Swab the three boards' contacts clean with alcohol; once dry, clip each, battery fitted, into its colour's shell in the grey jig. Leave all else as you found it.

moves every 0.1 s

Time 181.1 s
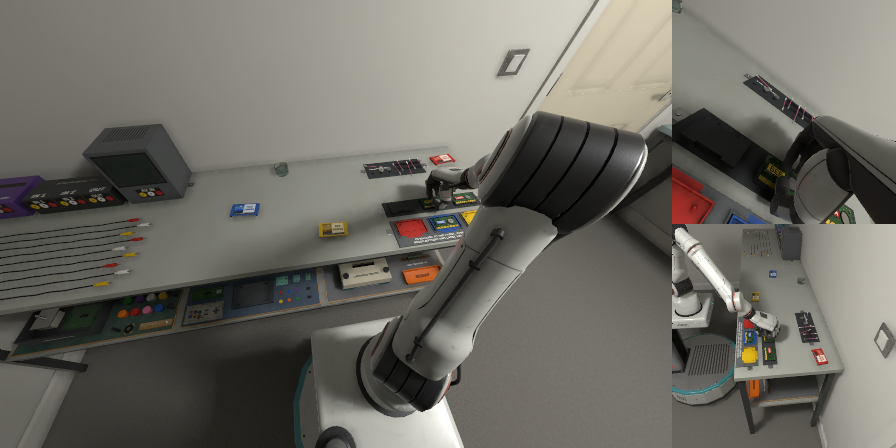C552 R592658401500600503483497599000t524551655i526581657m509562605r486557594l470555585e554538295

Rt500499500i501495500
Rt500501499i500498499
Rt501504497i501497497m500500497r500500497l500501497
Rt501506497i501496497m500499495r500500496l501501496
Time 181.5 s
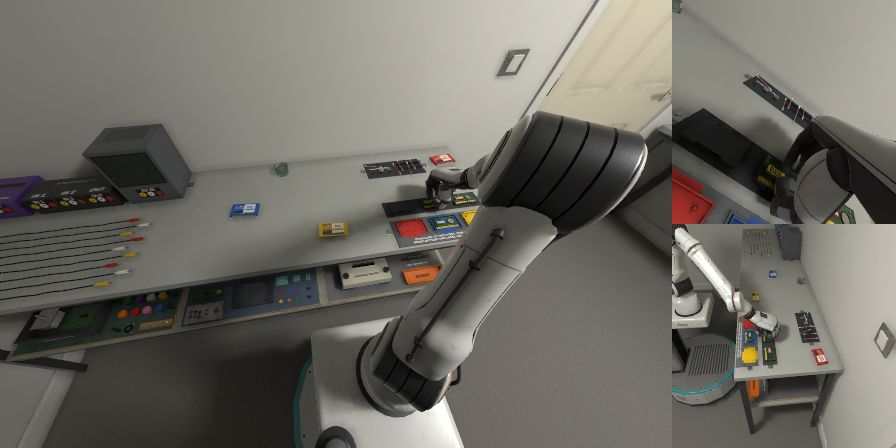C552 R592658401500600503483497599000t524550655i526579657m509562604r486557593l470556584e554538295

Rm500500495r500500496
R500499500t501506498i501494498m500500495r500500496l501501496
R500496500m500500496r500500496
R500493499m500500496r500500496l500501497
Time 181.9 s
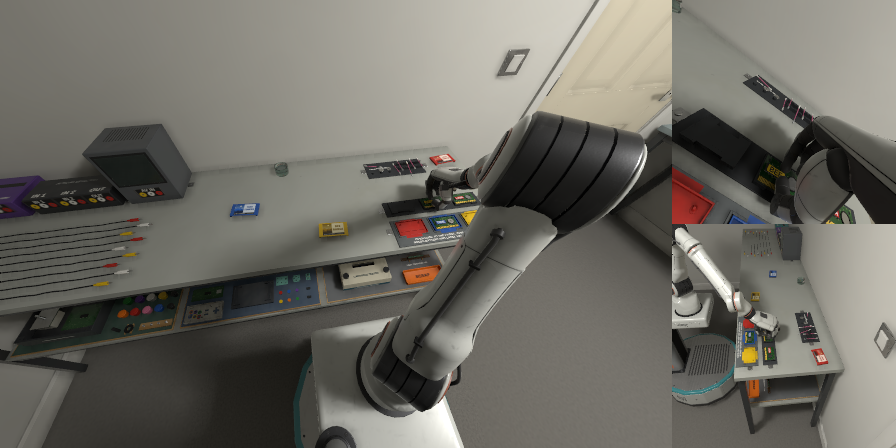C552 R592657401500600503483497599000t525550655i526579657m509562597r486557587l470557578e554538295

R500490499m500500496r500501496l500501497
R500488499m500500496r500501496l500501497
R505487496m500500496r499501496l500501497
R513487492499500501500m500501496r499501497l500501497
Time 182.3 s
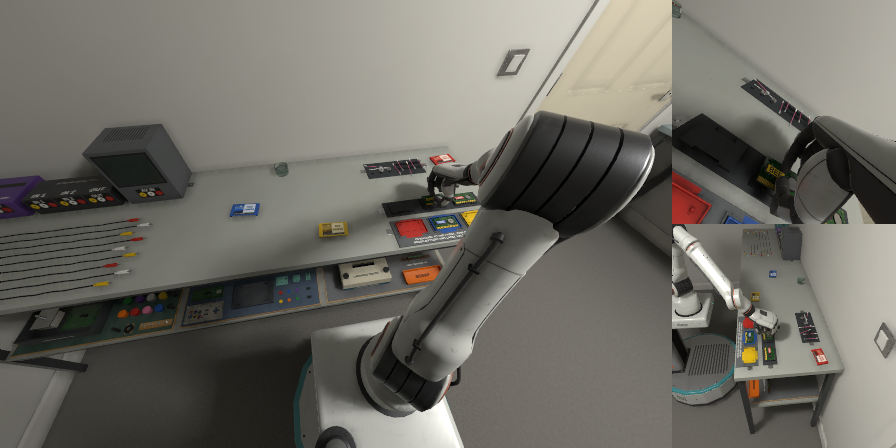C552 R593653400500600503483497599000t525550655i526579657m509562592r486558583l470559575e553537293

R530490484
R545494476499500502500m500502498r500502498
R552498471498500502500
R553500470498501502500
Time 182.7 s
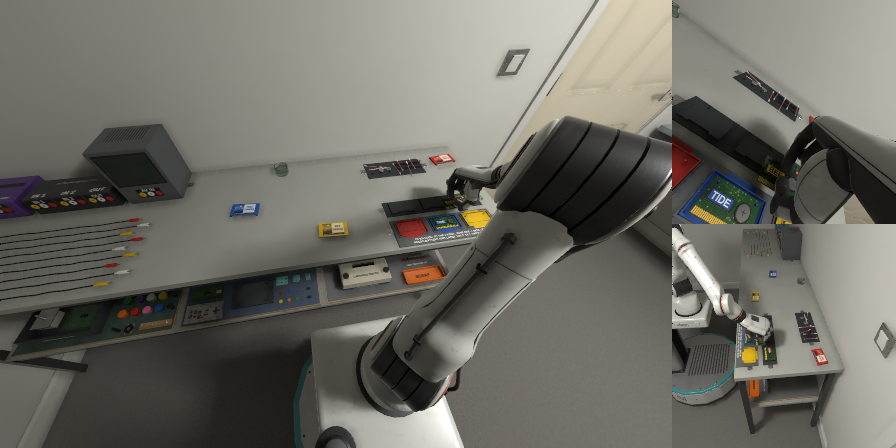C552 R607650393498600502484498599000t525550655i526579657m509564589r486559580l469559573e559539292

R548503473498501501500
R538506478498500501500
R522509487
R510511494
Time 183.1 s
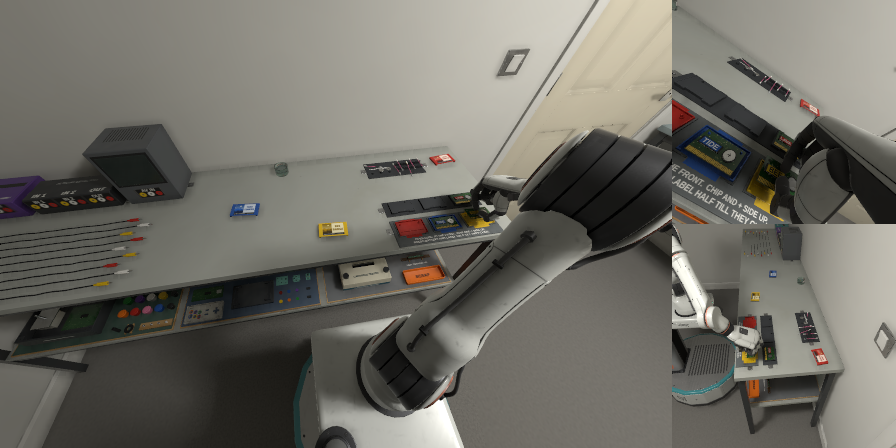C552 R626652382496600500484499599000t525550655i526579657m509564589r486560580l469559573e568542293

R502508499
hold
hold
hold
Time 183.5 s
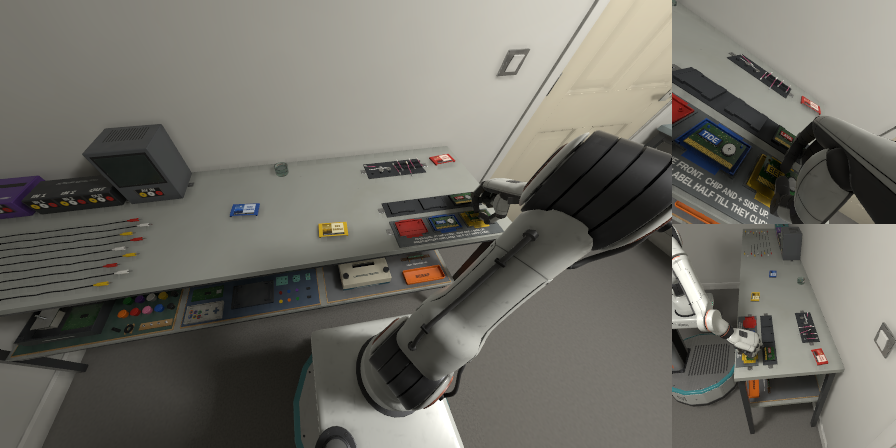C552 R627655382496600499484500599000t525550655i526579657m509564589r486560580l469559573e569543293

hold
R499502499502501499500
R500504499504501498500
R500504499
